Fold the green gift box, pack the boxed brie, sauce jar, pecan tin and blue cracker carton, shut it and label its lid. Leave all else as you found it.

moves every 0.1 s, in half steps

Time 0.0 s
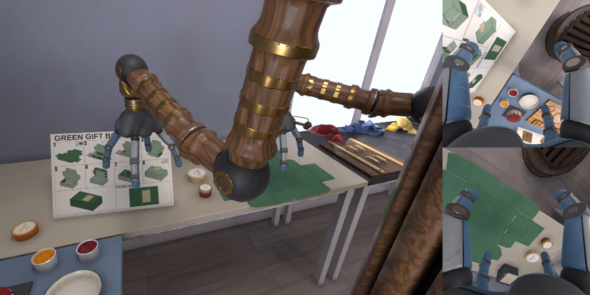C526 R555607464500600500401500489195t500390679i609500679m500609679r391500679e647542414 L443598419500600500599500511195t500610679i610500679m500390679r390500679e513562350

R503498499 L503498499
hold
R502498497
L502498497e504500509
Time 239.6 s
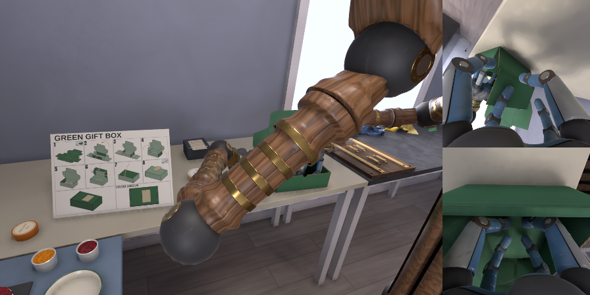C526 R600652498481598495450486415038t500472678i530500679m500530679r470500679e716572492 L546635475558559555437576485024t500522679i570500679m500479678r420500679e491582333

L566488516m501497503e506516523
L565498514500500503500m501496504
Rt500489504 L564506513497500508500
L549508510496500518500
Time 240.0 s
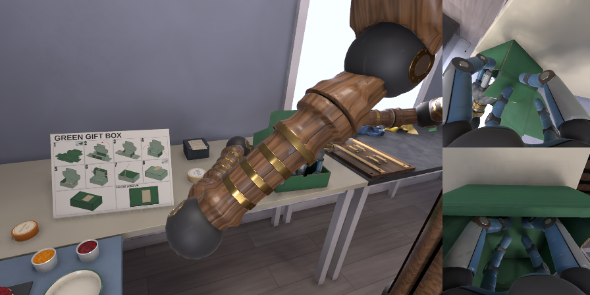C526 R600652498481598496450487415038t500472679i530500679m500530679r470500679e716572492 L560634478557561555435574485026t500522679i570500679m500477680r420500679e492585339

Rt500488504 L528508506494500528500m501499500
L514508503491500534500m502499499
L507510501491500537500m503498498e503512548
L506510503491500540500m504498498e507516552
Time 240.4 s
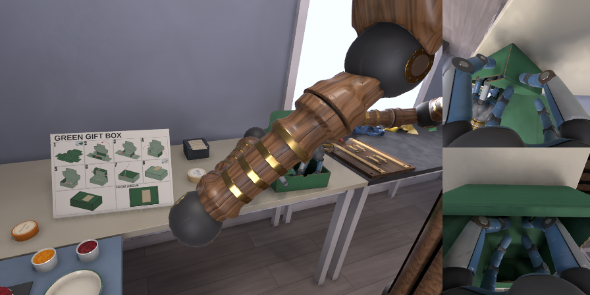C526 R600652498481598495450486415039t500471678i530500679m500530679r470500679e716572492 L563636478541576551419556482026t500522679i570500679m499476679r420500679e492587348

L506508503490498538500m506500498e504512561
L507510501490498538500m507502499e504508569
L507512501491500540500m507504501e505508576
L507512501491500540500m506508500e508508579
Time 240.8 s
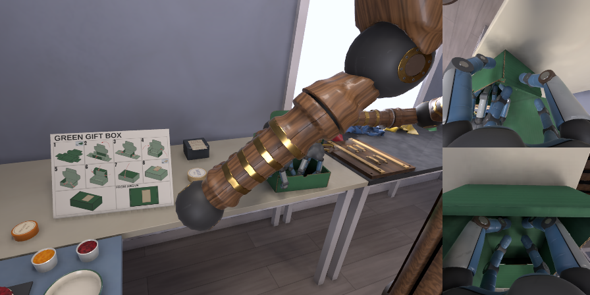C526 R600652498481598495450486414039t500471678i530500679m500530679r470500679e716572492 L564638479518587546407530479027t500522679i570500679m503476678r420500679e493589362

Rt500489504 L504516501490498538500m501508500e513508581
L503520500491498537500m497508500e517506576
L501520501491500531500m493506499e517506565
L500514500494500523500m491502498
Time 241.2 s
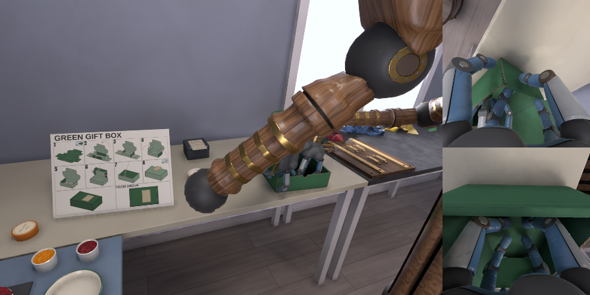C526 R600652498481598495450486414039t500471678i530500679m500530679r470500679e716572492 L565641479495591541403505478021t500522679i570500679m502482679r420500679e496591377

Lm490496499
Lm492492500r502498500
L496506501497500503500m497492500r504497501
Lm505493500r505496501
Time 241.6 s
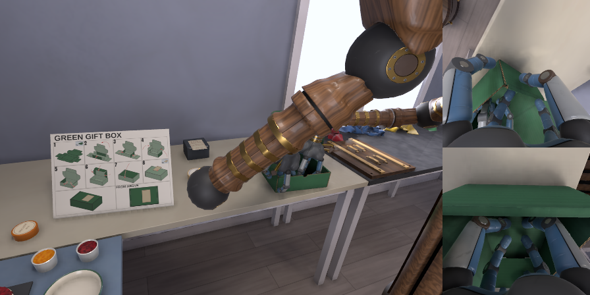C526 R600652498481598495450486414039t500471678i530500679m500530679r470500679e716572492 L564642479490591541403500477028t500522679i570500679m492475679r419501679e496591379

Lm513497500r506496501
Lm513503500r506496501
Lt500498500m513506499r506497501
Lt500489500m502508500r506498501
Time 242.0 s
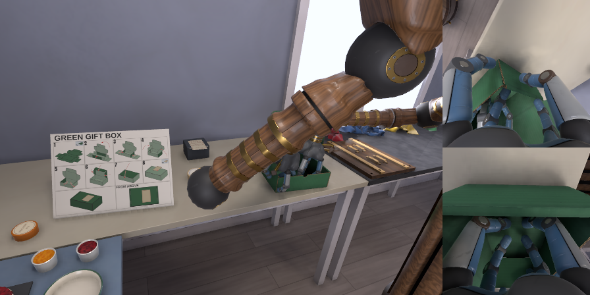C526 R600652498481598495450486414039t500471678i530500679m500530679r470500679e716572492 L564641479490590541403500477030t500522679i570500679m504472680r421499679e496591379

Lt500489500m496517492r505499500
Lt500491500r505500500
Lt500494499
Lt500491497m498510494r505501499
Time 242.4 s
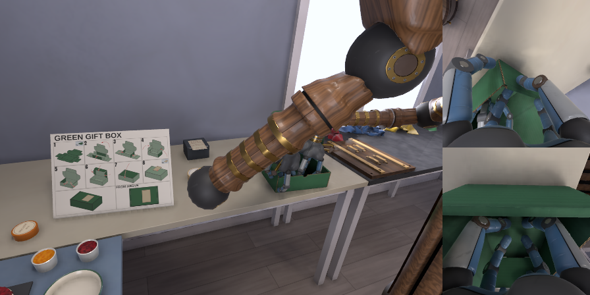C526 R600652498481598495450486414039t500471678i530500679m500530679r470500679e716572492 L564642479490591541403500477014t500513680i570500679m501480677r420500679e496591379

Lt500488495
Lt500485493r505502499
hold
Rt500490504
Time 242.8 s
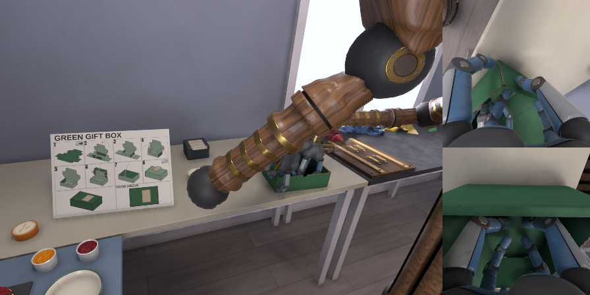C526 R600652498481598495450486414039t500471678i530500679m500530679r470500679e716572492 L564642479490591541403499477013t500511680i570500679m501478677r421499678e496591380

Lt500498497r499501502
Lt500498496
Lt500498495r500502503
Lt500493493m499508497r501501502
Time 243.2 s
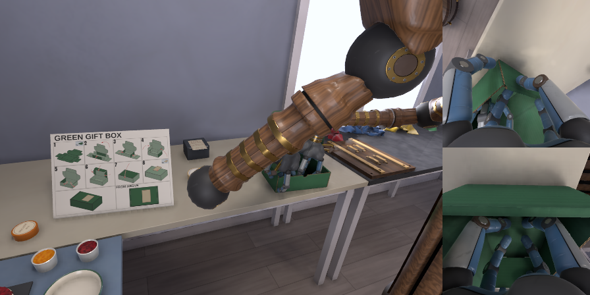C526 R600652498481598495450486414039t500471678i530500679m500530679r470500679e716572492 L564642479490591541403499477014t500514679i570500679m501480676r419501679e496591380

Lt500490493m499512495r503499502
Lt500486494r504498501
Lt500486496r506497499
Lt500485496
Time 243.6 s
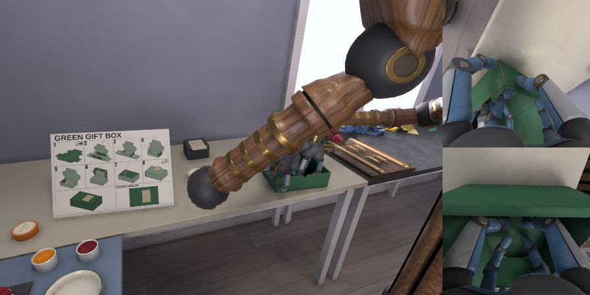C526 R600652498481598495450486414039t500471678i530500679m500530679r470500679e716572492 L564642479490590541403499477012t500512679i570500679m501480677r419500680e496591379

Lt500485495r504498498
Lt500485495r504499498
L501508501t500486494r503501498
Lt500500498r498502501
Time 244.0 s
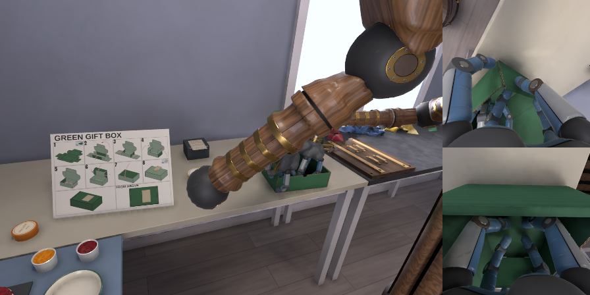C526 R600652498481598495450486414039t500471678i530500679m500530679r470500679e716572492 L563641478490591540403499477012t500509681i570500679m501478679r423498678e496591379

Lt500510501r496503502
Lt500509500
Lt500508499r498501502
Lt500498496r501499501
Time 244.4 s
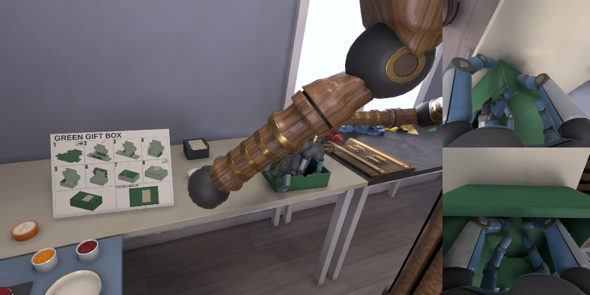C526 R600652498481598495450486414039t500471678i530500679m500530679r470500679e716572492 L565642479490591541403500477016t500518681i570500679m500482676r418502679e497591380

Lt500493498r504497501
Ri531498508 Lt500492499r507495500
L493508501501502501500t500493500r503498499
L493510501504502501500t500489498r506498499
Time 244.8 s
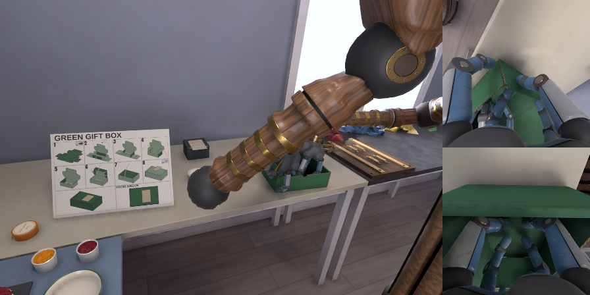C526 R600652498481598495450486414039t500471678i530500679m500530679r470500679e716572492 L565642479490590542402500478013t500514680i570500679m500482677r419499679e496591379

L492512500506504503500t500486496r506500498
L493514501506504503500t500483493r505501498
L494516503507504501500t500483490r500501500
L496516504507504501500t500484488r496501501
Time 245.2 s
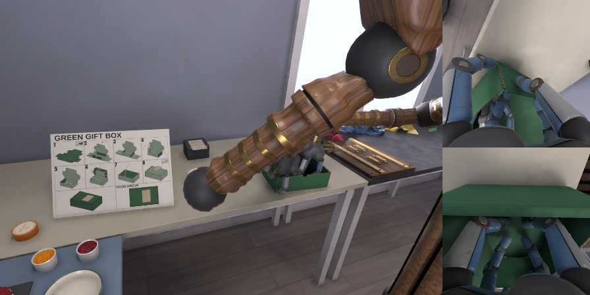C526 R600652498481598496450486414039t500471678i530500679m500530679r470500679e716572492 L564642479490587548402500480011t500509681i570500679m500479677r425500677e494589375

L496516504506502503500t500490491
L497516506503502503500
hold
hold
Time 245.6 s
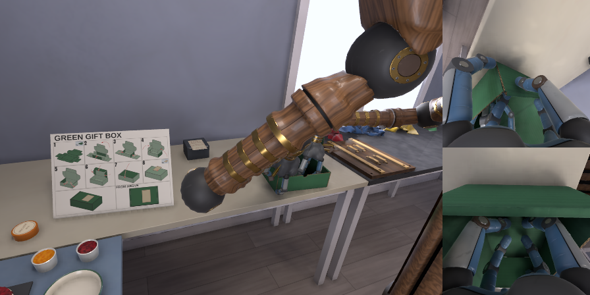C526 R600652498481598496450486414039t500471678i530500679m500530679r470500679e716572492 L564643479491586551402500482010t500510678i570500679m500480676r421500679e493589374

hold
Rt500490505 L496512504496498501500
L496514504492498500500
L496514504492500500500
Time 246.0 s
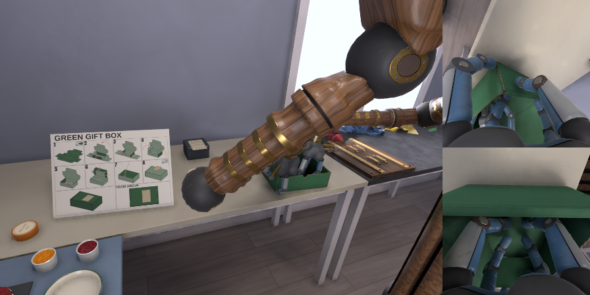C526 R600652498481598496450487414038t500472678i530501679m500530679r470500679e716572492 L564643479491587548402500482010t500510678i570500679m500480676r421500679e494589375

L496516504492500500500
Rt500489504 L496518504490498501500t500500502
Ri531497509 L496518504489498500500r501500502
L496520504487498499500t500500503r503500502
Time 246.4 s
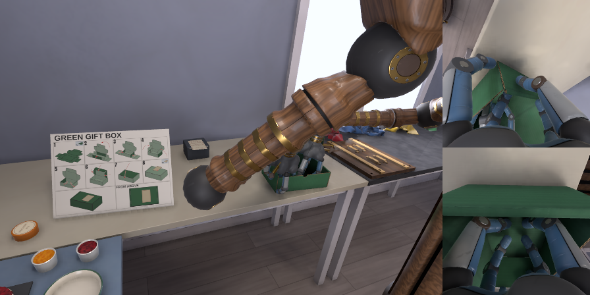C526 R600652498481598496450487414039t500472678i530500679m500530679r470500679e716572492 L564643479492589545402500481011t500513681i570500679m499482676r416501678e494589377

L493522504487500499500t500496500r506498503
L492522503486500500500t500493497r511497503
Lt500490493r512496503
Ri531497508
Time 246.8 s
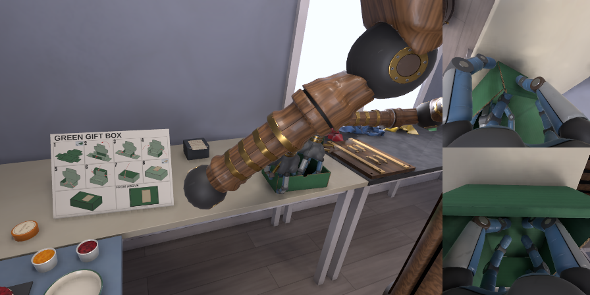C526 R600652498481598496450486414039t500471679i530500679m500530679r470500679e716572492 L564643479491589544402500481010t500512681i570500679m499482676r416501679e494589378

hold
L493522504
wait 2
L493524504
L493526504
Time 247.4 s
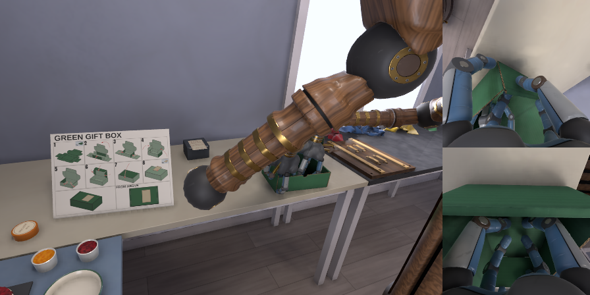C526 R600652498481598496450487414039t500471678i530500679m500530679r470500679e716572492 L564643479491589545402500481010t500512680i570500679m499482676r416500679e494589377

L493528501482498499500
L493530501479498499500t500497498r507500500
L494534503477498497500t500495497r510501500
L493536501477498497500t500493496r514501500
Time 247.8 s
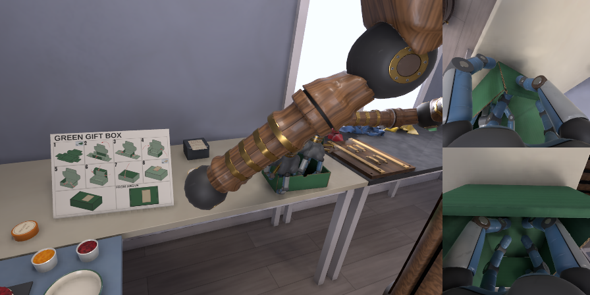C526 R600652498481598496450487414039t500471679i530500679m500530679r470500679e716572492 L564643479491590544402500480010t500513680i570500679m498483675r414500677e495590378

L492538500477498497500t500490494r518500501
L492540500476498496500t500488493r516501502
L492540500475498497500t500486491r513501503
Rt500490503 L493542501475498497500
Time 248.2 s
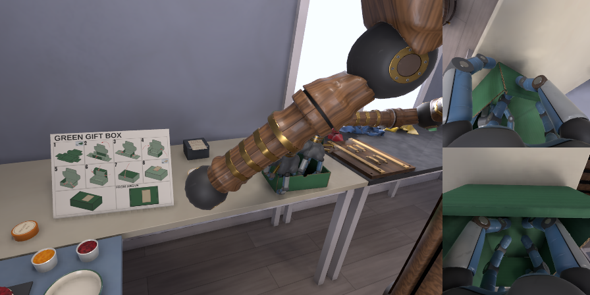C526 R600652498481598496450487414039t500471679i530500679m500530679r470500679e716572492 L564644479491590543402500479008t500511679i570500679m498483675r413498675e495590378

Ri532497508
L494540500t500499500r508503504
Lt500499502r507508505
Lm501507497r507513505
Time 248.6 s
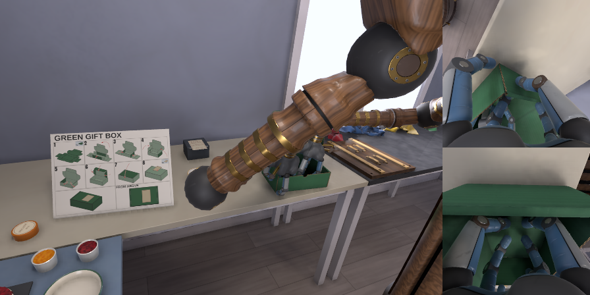C526 R599652498481598496450486414040t500470678i530499679m500530679r470500679e716572492 L564645478491590542402500480006t500512680i570500679m498486674r409496676e495590378

Lm500508497r507513504
Rt500492504i532498509 Lt500493497m500508497r511513503
Lt500490494
L489532503t500487490m501508496
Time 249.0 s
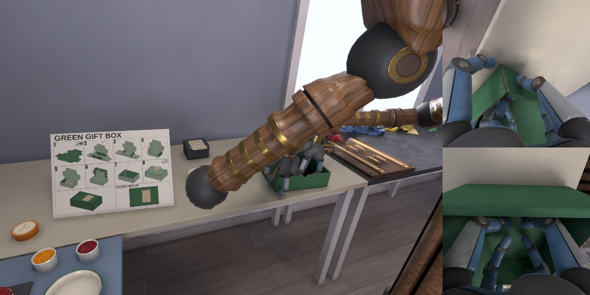C526 R600652498481598495450486414039t500471678i530500679m500530679r470500679e716572492 L564645478491591541402499480005t500513682i570500679m498489674r404501676e495590379

L489532503476494496500
Ri532498509 L489534503
L489534500476492496500t500495499
L489534500475492494500t500493498
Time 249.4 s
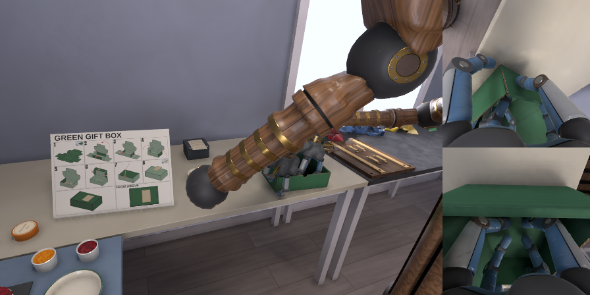C526 R600652498481598496450486414039t500471678i530500679m500530679r470500679e716572492 L564646478491591540402499479004t500513680i570500679m497489674r401502676e495590379

Lt500490497
L486536500t500486494
L486536500476494496500t500483492
Rt500491504 L487536501t500482490
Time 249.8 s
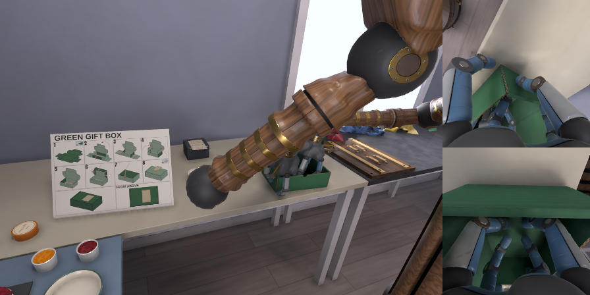C526 R600652498481598496450486414039t500471678i530500679m500530679r470500679e716572492 L564646478491592539402500479004t500512681i570500679m497488675r400501675e495590379

hold
hold
L490536501475494494500
L490538501472494494500
L490538501469492494500
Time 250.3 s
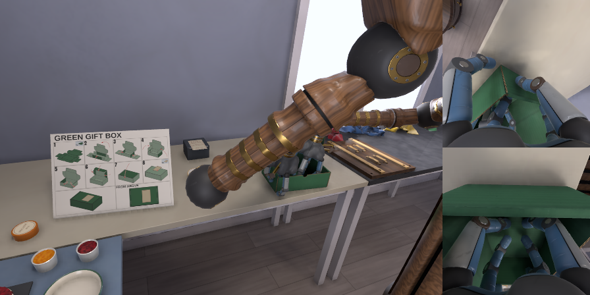C526 R600652498481598496450486414039t500471678i530500679m500530679r470500679e716572492 L564646478492592539402500480004t500511681i570500679m497487675r400501675e495590379

L490540501466492494500
L490542501465494493500
L490542499463494491500t500498497
L490544499462494493500t500498495
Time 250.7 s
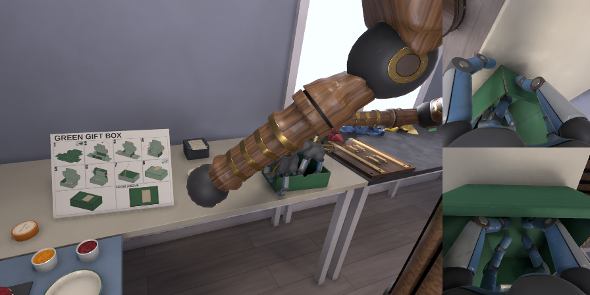C526 R600652498481598496450487414039t500471678i530500679m500530679r470500679e716572492 L564645478492593536402500479004t500512681i570500679m496488675r396502674e496590380

L489544500462494493500t500499495
Lt500493493
Lt500488493
Lt500483494
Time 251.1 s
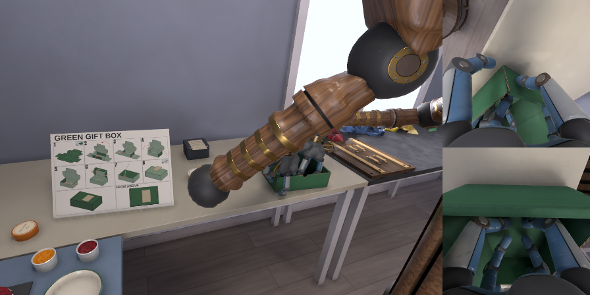C526 R600652498481598496450486414039t500471678i530500679m500530679r470500679e716572492 L565646477493594535402500479005t500514678i570500679m496490674r394504673e496590381

hold
L484540504466494494500t500502500i497500500m504492504r517497506
L490530504477494497500i492500500r523498506
Rt500492504 L494516506489496500500i488500500r526498506
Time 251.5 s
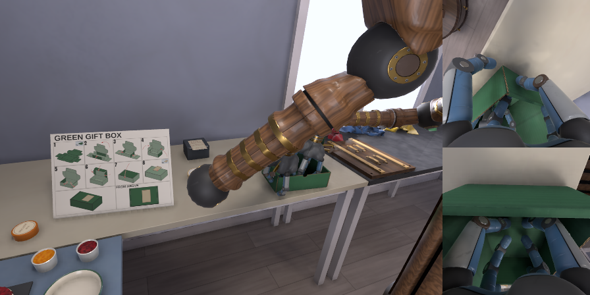C526 R600652498481598496450487414039t500471678i530500679m500530679r470500679e716572492 L564646477492593536402500478010t500513678i567500679m499484677r395501673e496590380

L497498506497498500500i488500500
L501482499503498500500i488500500r522500504
Rt500490504i532496509 L504454490501498501500i487500500r518500503e501498504
L504428487i487500500r514500501e501496516
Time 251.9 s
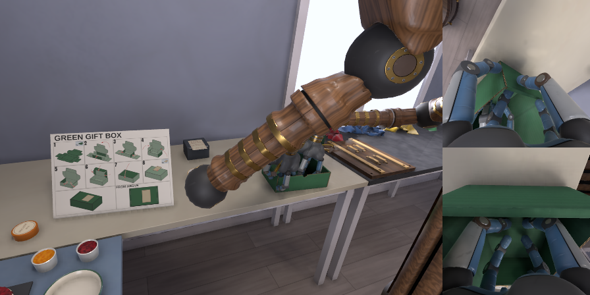C526 R600652499481598495450486415038t500472678i530501679m500530679r470500679e716572492 L564640478490590541403499477014t500515679i553500679m500482678r419500679e495590379

L504418487i501500499r513500500
Rt500490504 L504426487r512500500
Ri532496508 L503456492r512500500
L500486497i503500500r512500500
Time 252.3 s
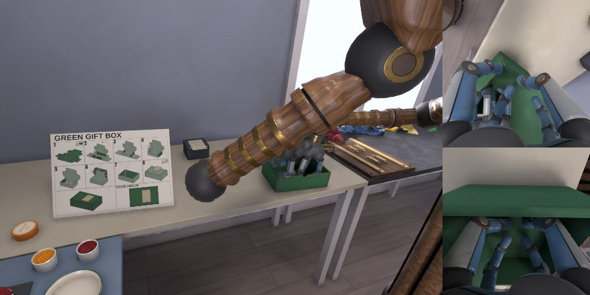C526 R600652498481598495450486415038t500472678i530501679m500530679r470500679e716572492 L565625475490591540403499477014t500515679i553500678m500482678r433500679e495588383

Lr512500500
Lr512500500
Lr512500500
Rt500489504 Lr512500500
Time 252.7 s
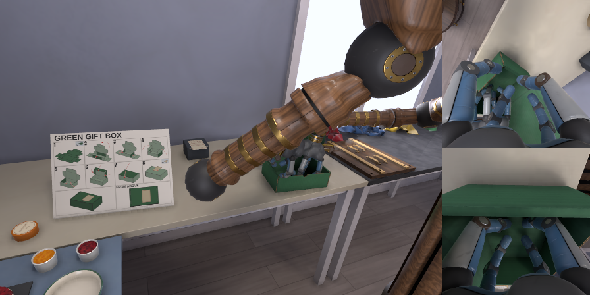C526 R600652498481598496450486415039t500472678i530500679m500530679r470500679e716572492 L565625475490591540403499477014t500515679i554500679m500482678r447500679e495588383

Lr512500500
Ri532495508 L500502500r512500500
Lr512500499
Lr513500499
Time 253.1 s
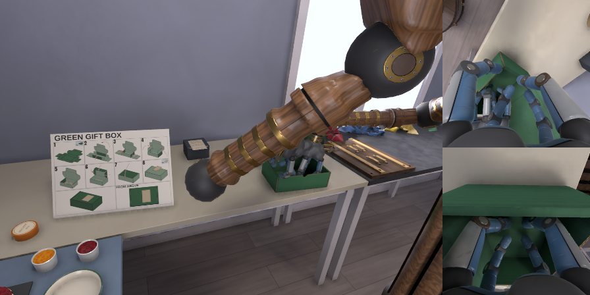C526 R600652498481598496450486415039t500471678i530500679m500530679r470500679e716572492 L565625475490591540403499477014t500515679i554500679m500482678r462500679e495588383

Lr512500500
Lr511500500
Rt500490503 Lt500505500i498500500m500498500r500500499
Lt500494493i480500494m500515490r515500491
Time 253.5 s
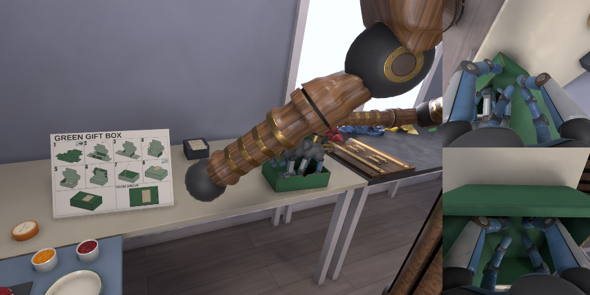C526 R600652498481598496450486415039t500471678i530500679m500530679r470500679e716572492 L565625475490591540403499477015t500516678i554500679m500481678r474500679e495588383

Lt500506500i499500500m500497500r502500500
Li497500501r500500502
Rt500491504 Lt500508504i498500503r496500504
Ri532497509 Li491500502r501500502
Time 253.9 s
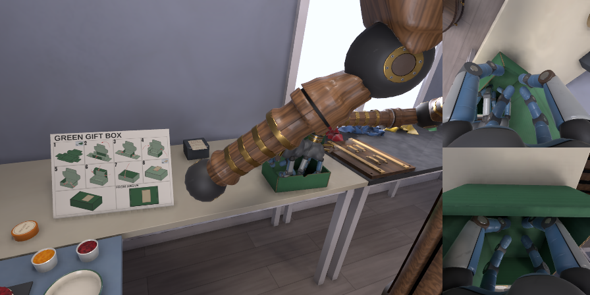C526 R599652498481598495450486415040t500470678i530499679m500530679r470500679e716572492 L565625475490591540403499477022t500521678i547500679m500480678r476500678e495588383

Li489500500
Li487500500
Li487500500
Ri531497509 L500500500t500498500i494500500m500502501r503500500
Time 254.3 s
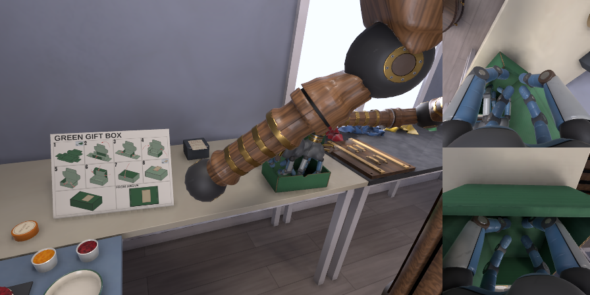C526 R600652498481598495450486415040t500471678i530500679m500530679r470500679e716572492 L565625475490591540403499477024t500522679i532500679m500479678r478500679e495588383

Rt500491504 L494498503500506497500t500495500i494500500m500504501r505500500
L487496507500514492500i494500499r506500499
L480494511500520489500t500495500m500506500r506500500
L476494513500524486500t500495500i494500500m500506500r505500500
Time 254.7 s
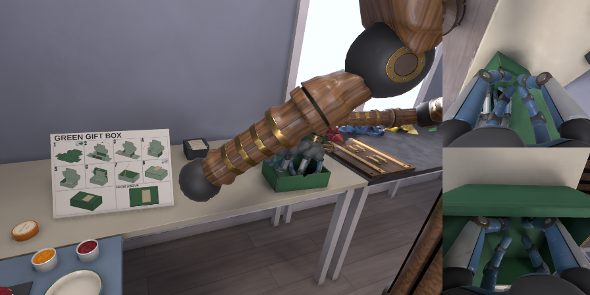C526 R600652498481598495450486415039t500471678i530500679m500530679r470500679e716572492 L562624477498592540401504486015t500517679i525500679m500482679r484500679e490585379

Rt500491505 L475494514500526483500t500495500i495500500m500506499r505500500
L473494513500526483500i495500500
L473494513501526484500i494500500
Rt500491504 L473492513501528484500i495500500
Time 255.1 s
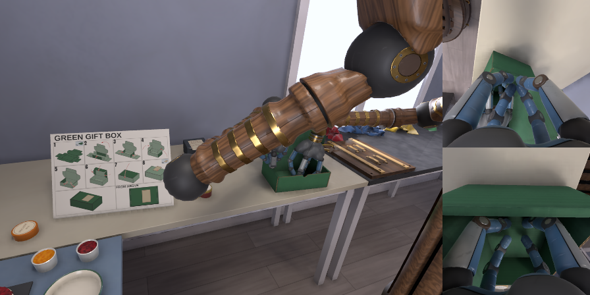C526 R600652498481598496450487415038t500472679i530500679m500530679r470500679e716572492 L557623479517591539401516506006t500513679i519500679m500487679r487500679e483578371

L472492514500526483500i494500500m500501500
L472494514500526483500i494500500
Ri531496508 L470492515500526483500
Rt500490504 L472492517500526483500i497500499
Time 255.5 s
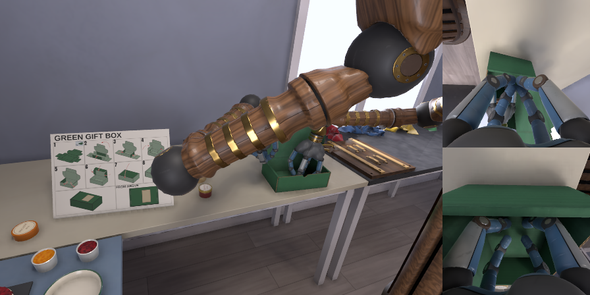C526 R600652498481598496450487415038t500472679i530500679m500530679r470500679e716572492 L551622482535587533407527526006t500513679i514500680m500487679r487500679e478571367

L472492520501526484500
L472492520501526484500
Rt500490503 L470492521501526484500
L470492524501526484500
